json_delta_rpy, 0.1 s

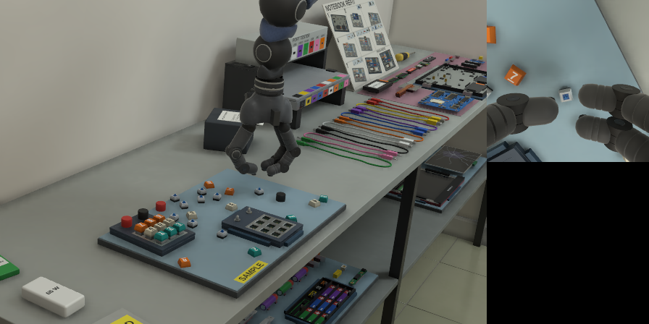R 693 -45 64, 1 0 -100, -59 -80 -1, 15, tips 0 -20 158, 15 18 160, -15 18 160. Base. Camera 38 1236 654, 44 -82 -37, -86 -50 7

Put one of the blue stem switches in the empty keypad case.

{"arm": {"position": {"x": -2.6, "y": 1.9, "z": -4.0}, "rotation": {"roll": 0.1, "pitch": -0.1, "yaw": 3.9}, "grip": 0.11}}
